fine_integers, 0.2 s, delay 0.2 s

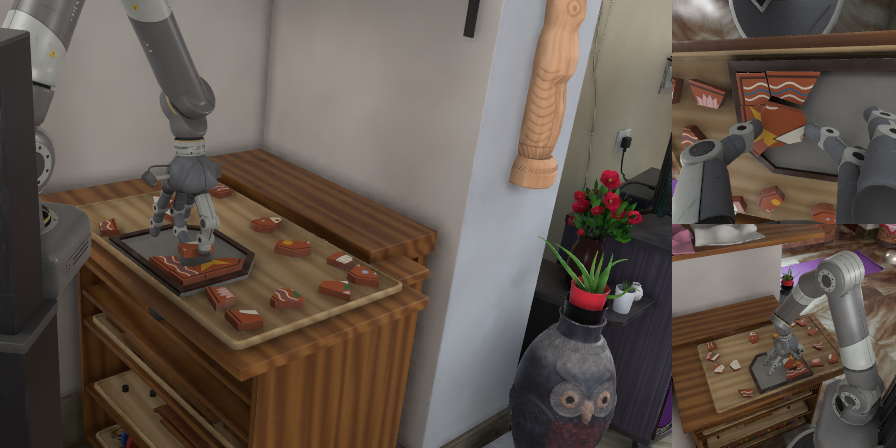R 368 -231 69, -14 -10 -99, 75 64 -17, 55, tips 0 -41 176, 30 109 169, 0 38 178, -30 108 169. Base. Camera -999 -486 706, 92 -2 -38, 3 -99 10
36793,-23081,6882,-12769,-27689,2236,5502,0,-4081,17580,3034,10852,16876,0,3751,17806,-3034,10849,16879,0,0,0

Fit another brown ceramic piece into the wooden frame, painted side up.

36805,-22990,5113,-12605,-27671,2382,4033,0,-3678,17501,3034,10818,16897,0,3142,17671,-3034,10818,16898,2,0,4
